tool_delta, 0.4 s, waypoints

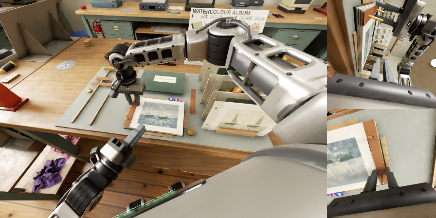R -130 392 346, 0 100 0, -99 -1 14, 25. L -73 346 185, 55 -4 83, -7 -100 0, 10. Base. Head -20 52. Camera 433, 0 79 62, 100 0 0

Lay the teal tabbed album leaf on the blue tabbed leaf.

R500500497500501500507 L500500500500500500500 B500500500
